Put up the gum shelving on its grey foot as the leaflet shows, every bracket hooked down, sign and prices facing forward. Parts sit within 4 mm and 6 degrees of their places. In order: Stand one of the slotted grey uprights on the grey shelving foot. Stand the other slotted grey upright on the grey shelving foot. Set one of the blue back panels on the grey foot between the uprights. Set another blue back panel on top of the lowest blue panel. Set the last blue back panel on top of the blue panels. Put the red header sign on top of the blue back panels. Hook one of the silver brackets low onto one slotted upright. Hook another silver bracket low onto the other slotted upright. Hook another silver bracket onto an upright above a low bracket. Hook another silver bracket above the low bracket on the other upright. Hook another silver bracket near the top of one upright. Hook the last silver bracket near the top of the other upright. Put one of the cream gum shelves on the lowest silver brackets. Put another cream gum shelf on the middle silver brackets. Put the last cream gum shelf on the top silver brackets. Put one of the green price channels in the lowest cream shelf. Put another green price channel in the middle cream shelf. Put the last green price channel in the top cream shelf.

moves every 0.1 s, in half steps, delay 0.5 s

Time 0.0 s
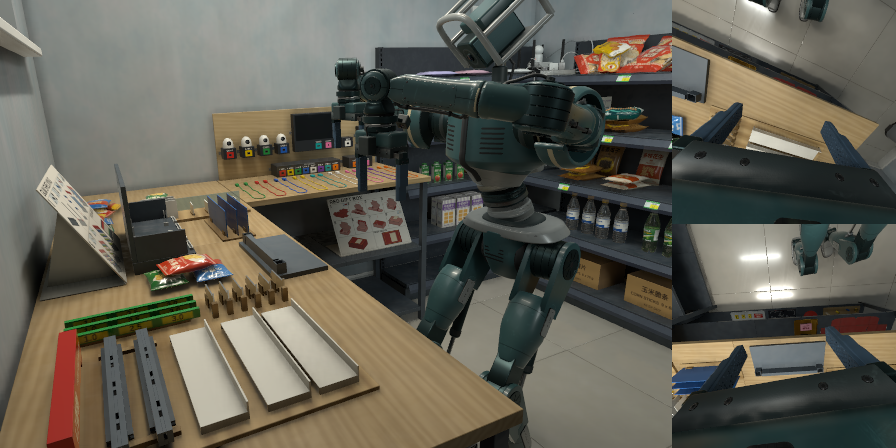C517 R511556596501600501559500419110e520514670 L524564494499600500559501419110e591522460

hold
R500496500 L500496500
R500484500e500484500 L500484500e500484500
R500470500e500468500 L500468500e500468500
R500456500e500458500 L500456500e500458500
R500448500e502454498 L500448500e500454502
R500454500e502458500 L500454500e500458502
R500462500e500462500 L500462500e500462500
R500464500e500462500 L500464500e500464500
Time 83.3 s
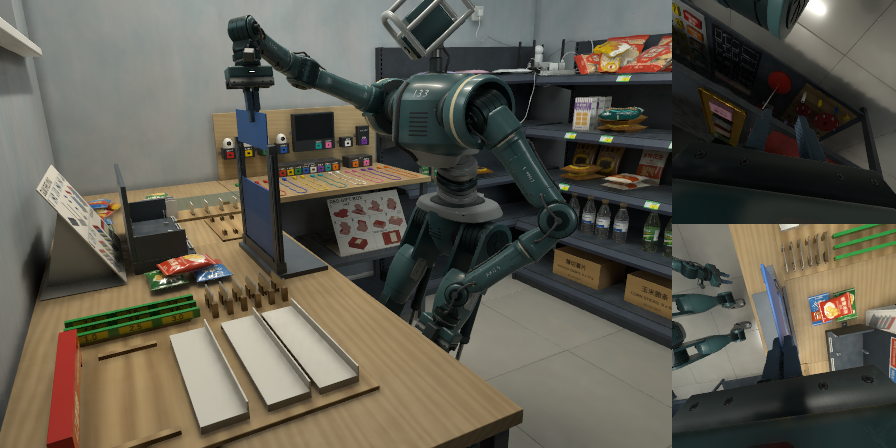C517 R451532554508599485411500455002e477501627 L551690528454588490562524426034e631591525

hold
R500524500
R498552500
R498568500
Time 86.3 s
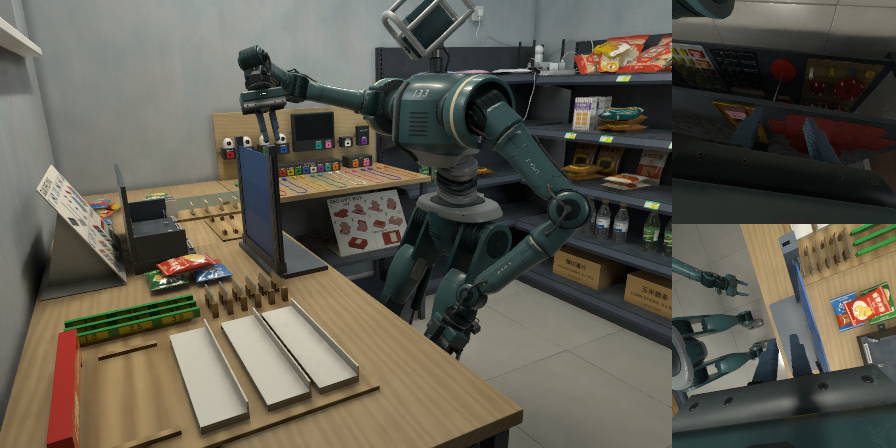C517 R462546566524591467406513467017e467513654 L552682514446584493522506403057e632580509

R511608550489542464500 L510458438472554499500
R509606548491544468500 L508458440474554499500
R509606548493548470500 L510456438472554497500
R507608550497548472500 L510454438470554497500
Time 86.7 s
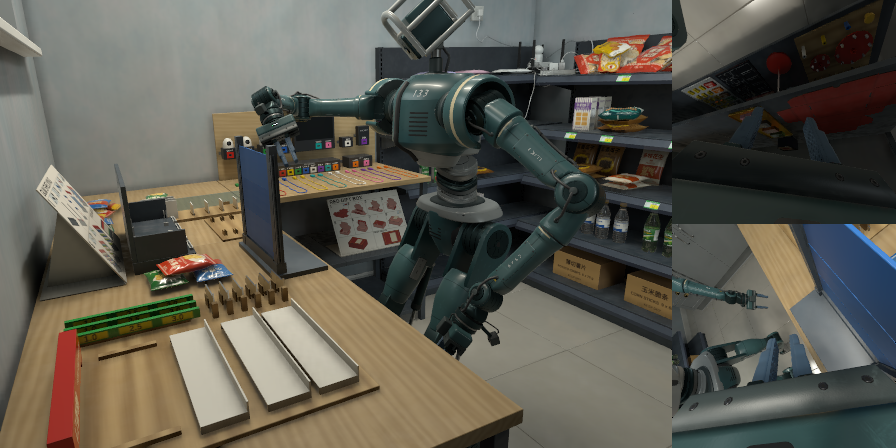C517 R472567581538572442409541492017e472534687 L553673500442581499476482405057e629566495

R505608550499550474500 L512452440472552495500
R505612552503552474500 L512452438472552495500
R505610552507554478500 L510452438470552495500
R503612554509556480500 L510452440470554493500
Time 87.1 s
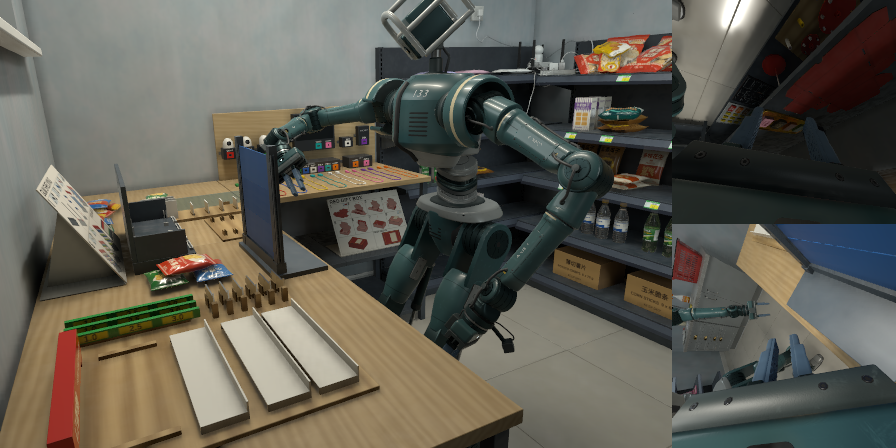C517 R474587590535559427422561512017e480542699 L555665489443582505445466424057e627556488

R503610554513556480500 L512450440470552491500
R504612558515556480500 L512448438470552491500
R506610558516556482500 L510448438470552491500
R508608560516556484500 L508446436470552491500
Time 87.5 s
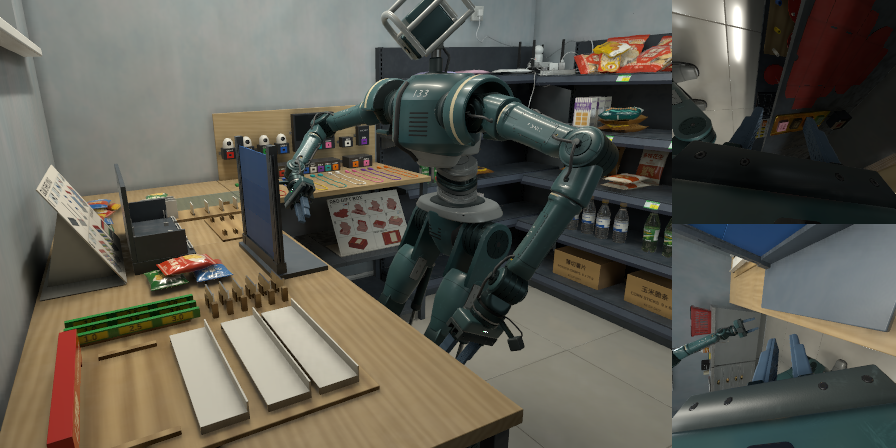C517 R475610601516553417446575537017e490548709 L557654475448585508420455460057e625545484

R510604558516556484500 L508446436470552489500
R512602562516558484500e534552495 L508446436468550489500
R512596562516558486500e534554489 L508446436468550489500
R516596564518558489500 L504446436468550489500
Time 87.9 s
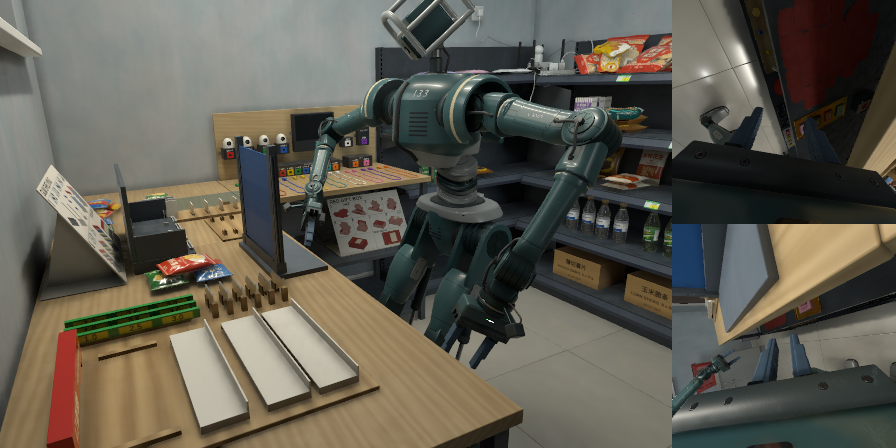C517 R477637614487561422482576562017e498557713 L560642461457590507411457510057e624534482

R518590563518558490500 L502446436468550487500
R520588565518558490500 L500446434466550487500
R520580563518556492500 L498446434466550487500
R522572559516552494500 L494446432464548487500
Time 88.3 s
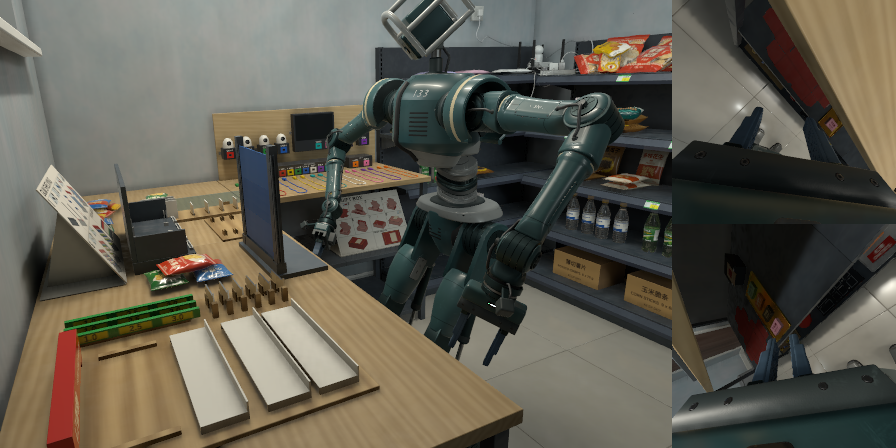C517 R479659627465572440520568571017e505568712 L561631447466594499420471552057e625528482

R519556547514542496500 L490450432464548487500
R515538532510530498500 L488452430464548487500
R508518516506516500500 L482454429464546487500
R502506506 L478458431462544489500
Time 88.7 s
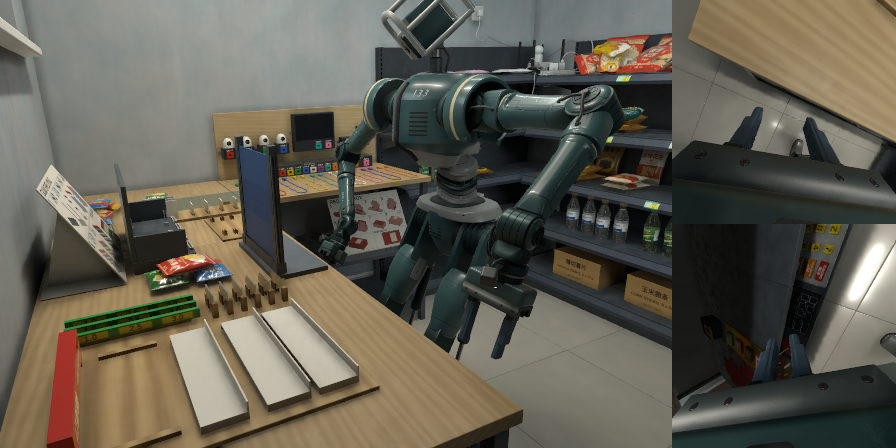C517 R483679641451581469554556563017e512579707 L562619433472595488445494583057e625526482

L476460433462544487500
L476462435462540487500
L479470447470530489500
L485478464478522493500
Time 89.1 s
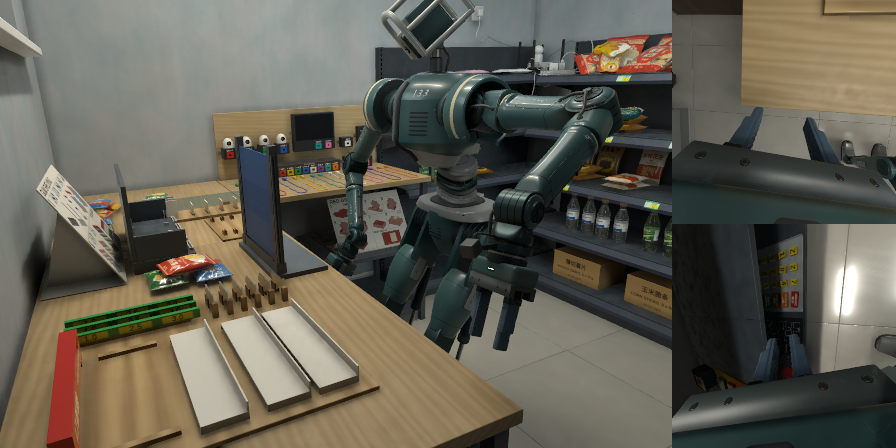C517 R487689650447584491571550550017e517586703 L559608418474592472478523595057e624529482

L490488482488512498500
hold
L500500500
hold
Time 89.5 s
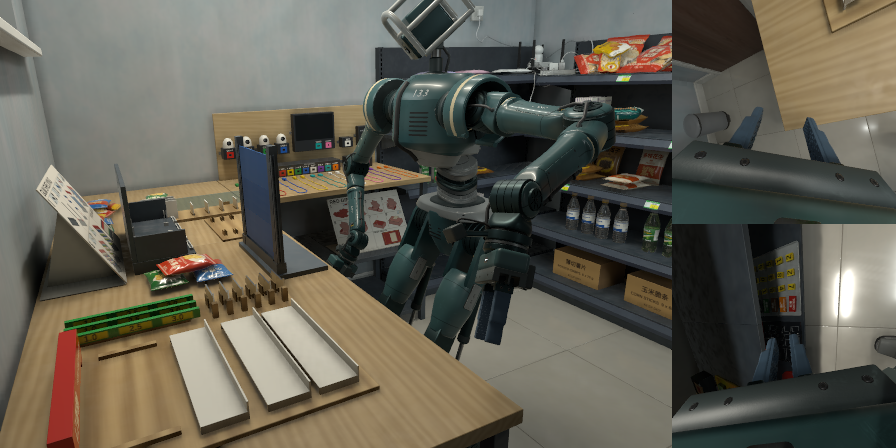C517 R487690651447584492571550550017e517586703 L554599404471585456509548587057e621536481

hold
hold
B500501499
B500504494
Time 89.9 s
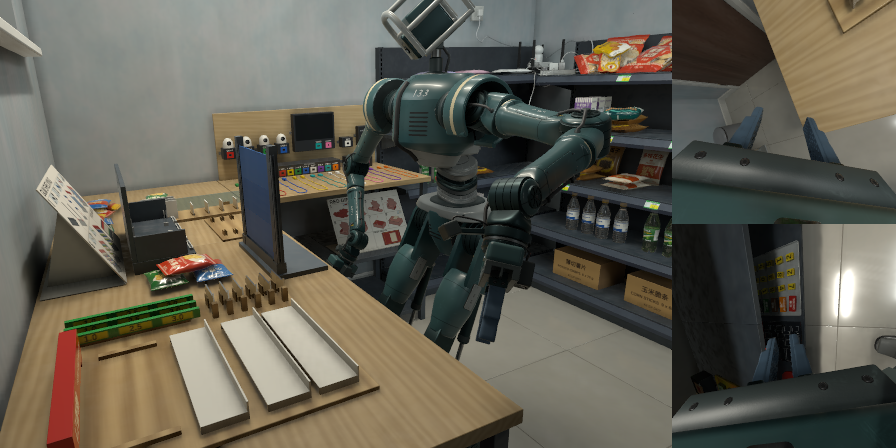C517 R487689650447584492571550550017e517586703 L553597401469582452516555582057e621537481

B500507488
B499511482
B499515476
B499519471
B500523465
B500526460
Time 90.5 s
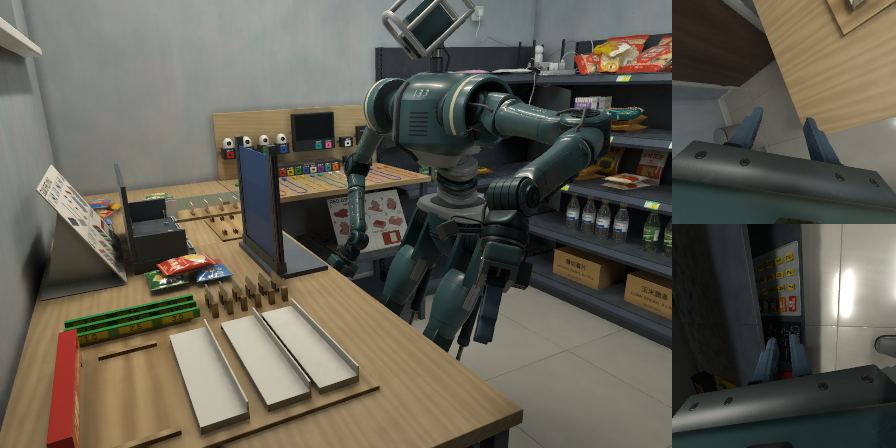C517 R488689651447584492571550549017e518586703 L551597400468582452517555582057e620537480

B500528455
B499530452
B499533448
B500535445
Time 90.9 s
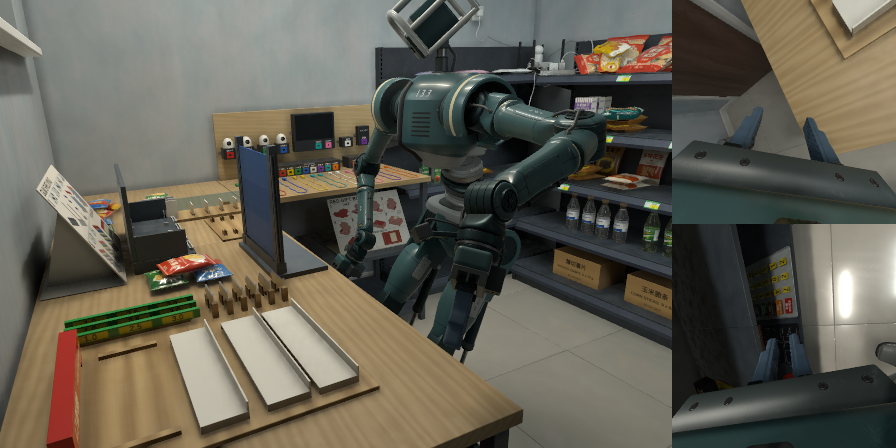C517 R496689651446584497576550543017e531586700 L536597396464582455525554580057e611537469

L500502498 B500537442
B500538440
B500538439
B500539439
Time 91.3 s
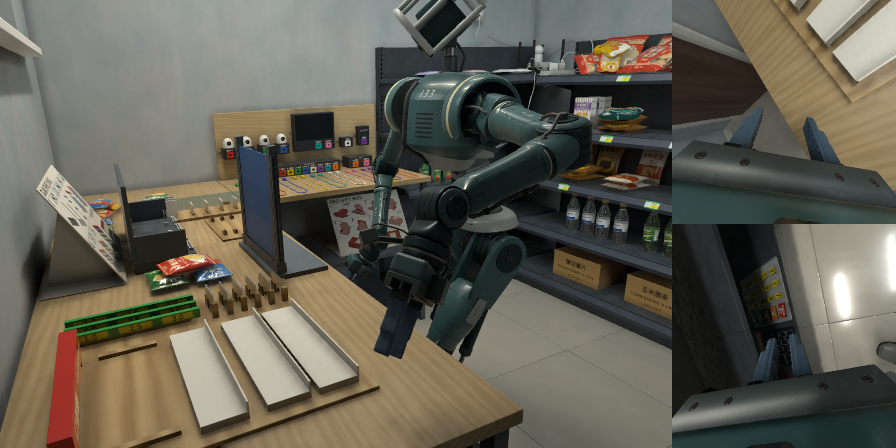C517 R508689651446584505581550531017e550586695 L511597393458582461536554576057e596537454

B500539439
B500538440
B500538440
B500536443
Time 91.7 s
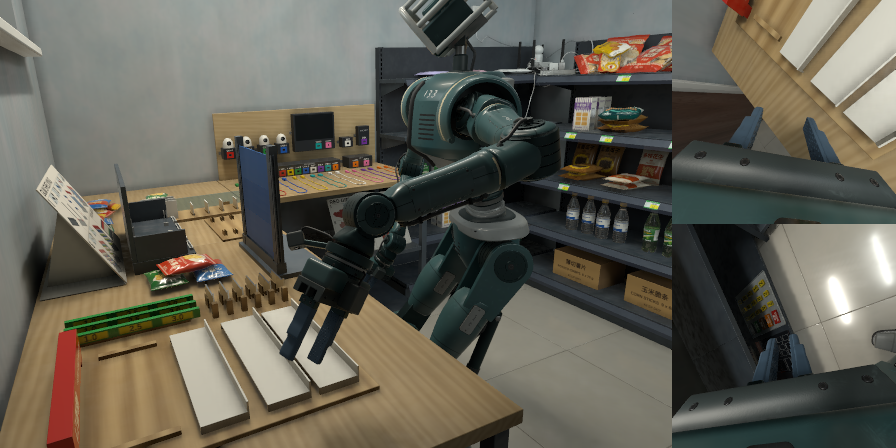C517 R521689649448584513585550518017e567586687 L484597393453582468547554569057e581537442

B500534445
B500532448
B500531452
B500528457
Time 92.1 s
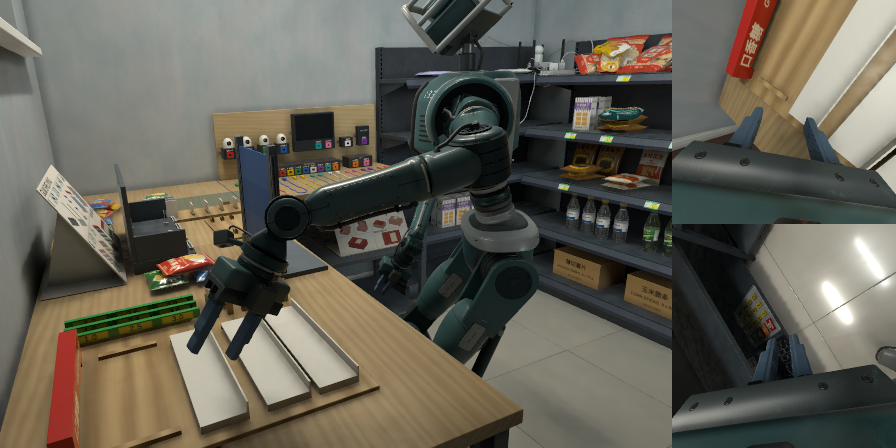C517 R538689643451584523587550501017e593586669 L449597400447582478560554558057e551537427

B500525461
B499521466
B499518471
B499514477
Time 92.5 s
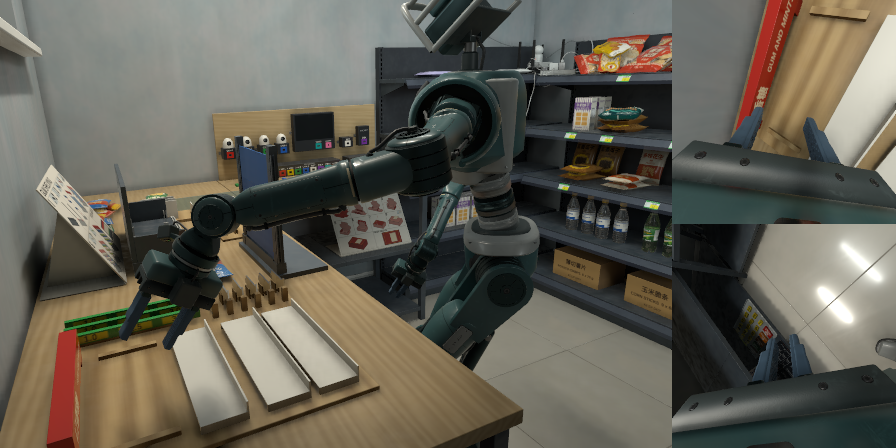C517 R549689636456584531586550487017e608586653 L424597410444582487569554548057e528537421

B500510484
B500507490
B500503495
hold
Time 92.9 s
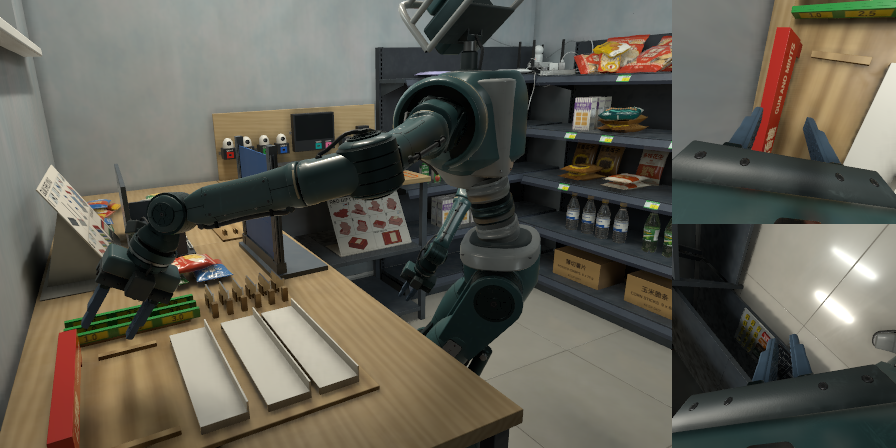C517 R557689630459584535584550478017e616586641 L408597419443582493573554541057e513537419

hold
hold
hold
L475516487503500497500
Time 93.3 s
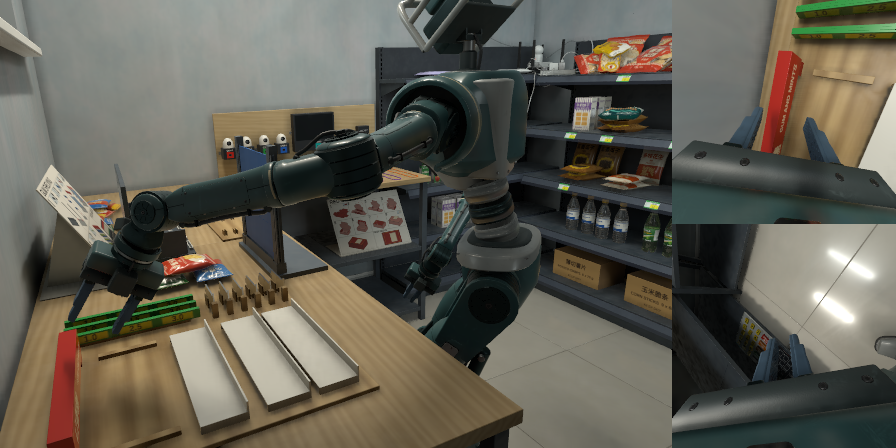C517 R559689628461584537583550475017e619586637 L403597422443582495575554538057e507537419

L449530476502502494500
L444540474501500498500
L451532475496498505500
L470518483
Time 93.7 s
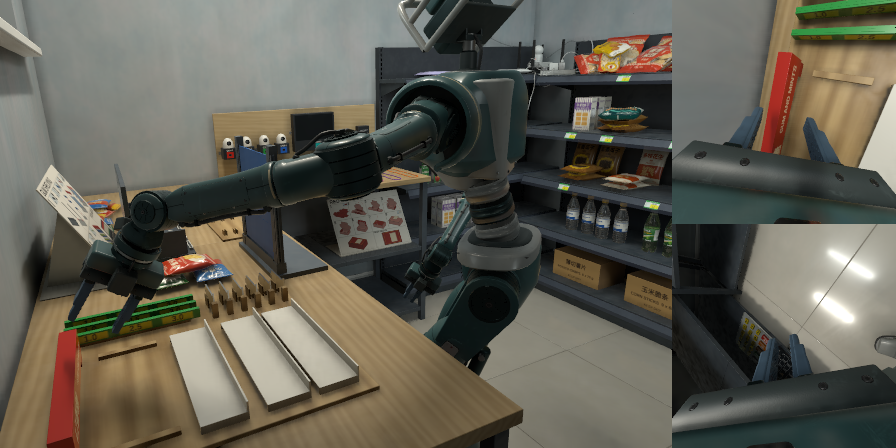C517 R559689628460584537583550475017e619586637 L403597422443582495575554538057e508537419

hold
hold
hold
hold
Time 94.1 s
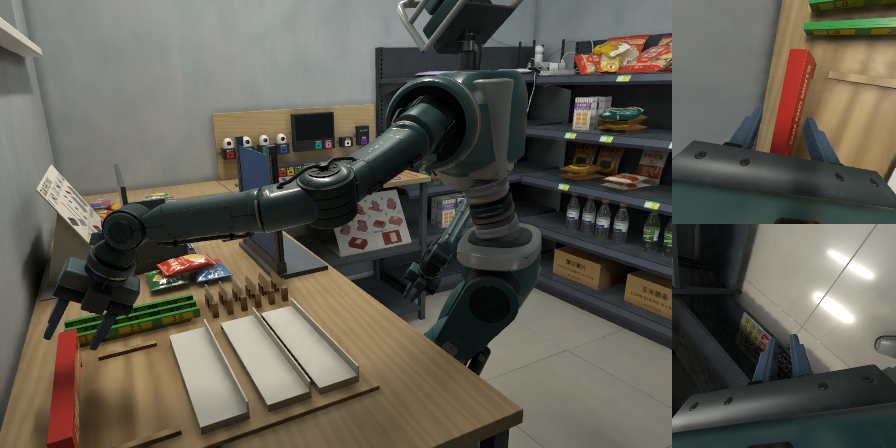C517 R559689628461584537583550475017e619586637 L393603418444583496576553539057e500549427

hold
hold
L501500498
hold
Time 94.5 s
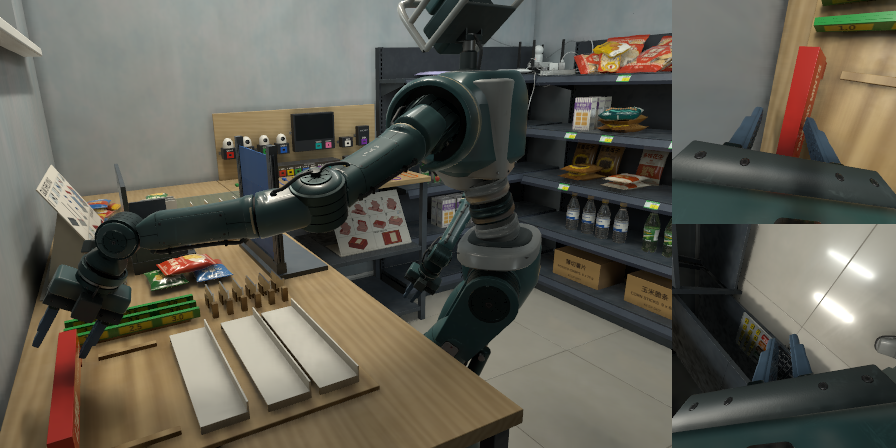C517 R559689628460584537583550475017e619586637 L391605417443582494575554538057e496552431

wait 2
L501522498
L501542498503500500500
L501550498504498501500
L501544498
L501526498
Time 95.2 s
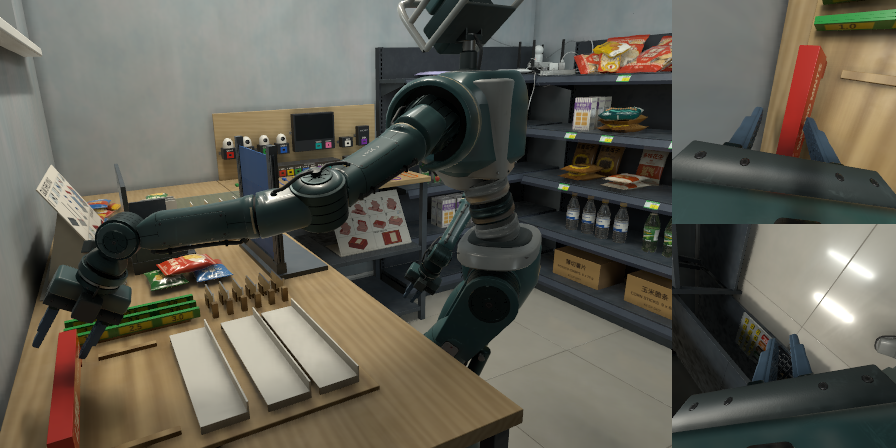C517 R559689628460584537583550475017e619586637 L391605416443582494575554538057e496552431

hold
L507496504
L516492508500500500490
L521492509
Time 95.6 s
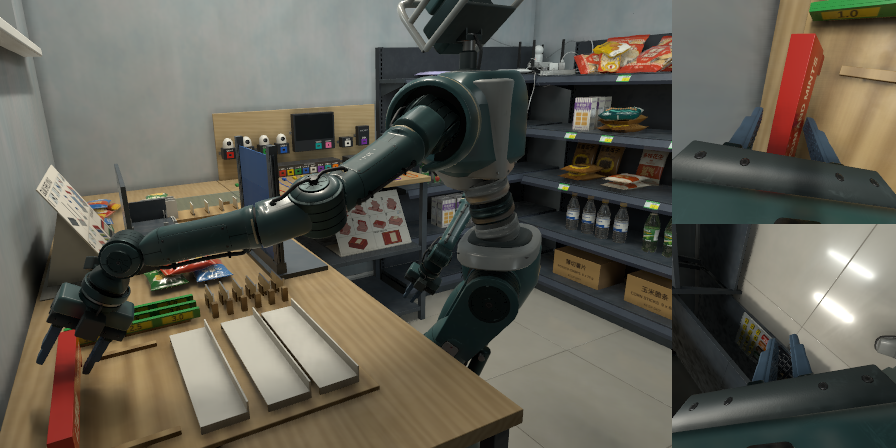C517 R559689628460584537583550475017e619586637 L391614416443582495574554540057e495555434

L519496511500500500486
L519500511
L519504511501500498496
hold
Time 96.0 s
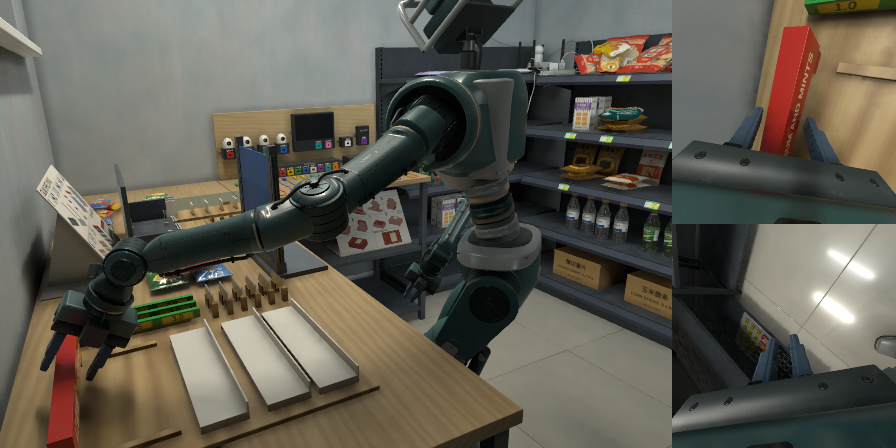C517 R559689628461584537583550475017e619586637 L392615416443582495574554540057e496556433

L503506503
hold
L498506499500500500490
L498506499500500500490
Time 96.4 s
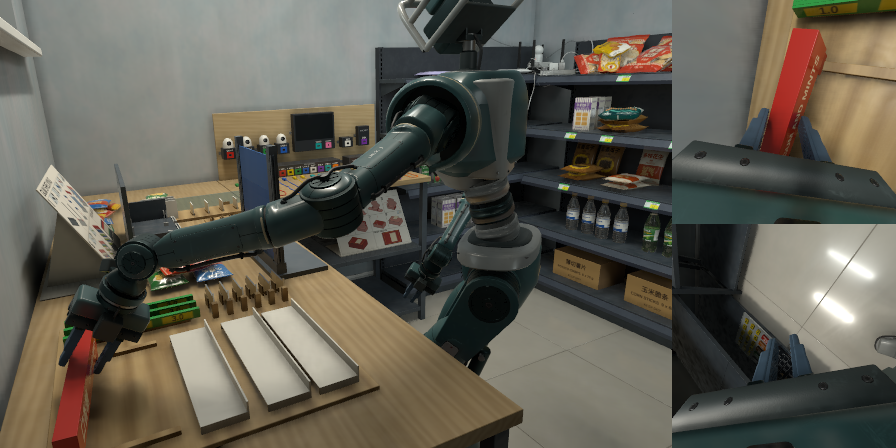C517 R559689628460584537583550475017e619586637 L397613419443582495574554540040e502552426

L500510500501500498490
L497502500500500500490
L500502500500500500490
L500502500500502500490
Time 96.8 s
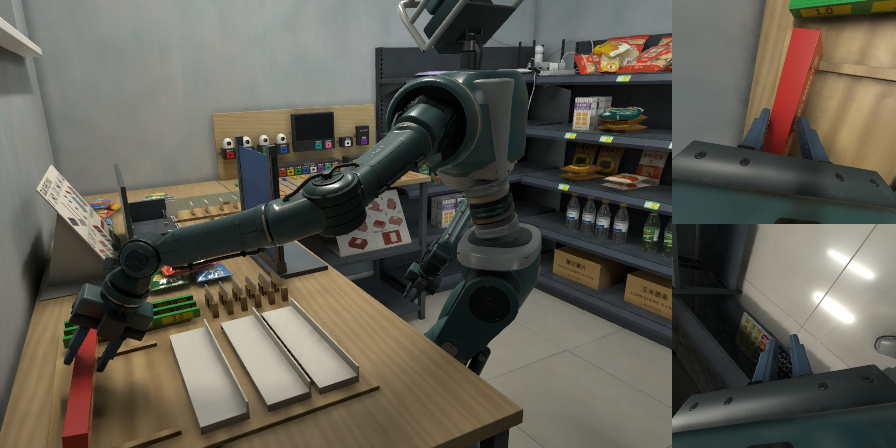C517 R559689628460584537583550475017e619586637 L397613419442582495574554540035e502552426

L500502500501500498490
hold
L500502500500500500500
hold
